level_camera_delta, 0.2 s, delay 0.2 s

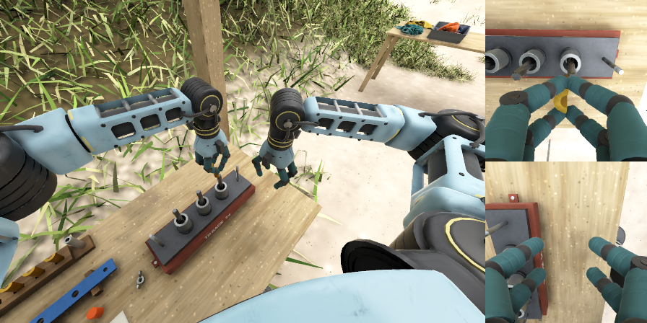R 87 426 300, 0 100 0, 73 0 -69, 44, tips 19 -30 131, 19 31 131, -19 31 131, -19 -30 131. L -84 416 329, 0 100 0, 68 0 73, 0, tips 18 8 131, 19 -5 131, -19 -7 132, -19 6 132. Base. Camera 676, 0 77 64, 100 0 0

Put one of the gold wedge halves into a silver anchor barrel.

R500500500500500500499t500500500i500500500m500501500r500500500 L502560504499499500500t500496498i500508496m500509496r500492497 B500500500
